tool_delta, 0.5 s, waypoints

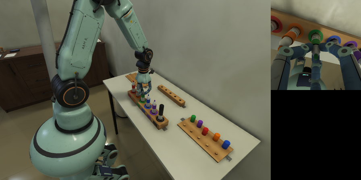R 37 494 671, -1 100 0, 30 0 -95, 13, tips 0 -15 146, 13 7 145, -12 6 146. Base. Camera 609, -1 58 82, 100 2 0

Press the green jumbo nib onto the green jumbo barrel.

R500500499500500500521t500489500i510505500m491506501 B500500500
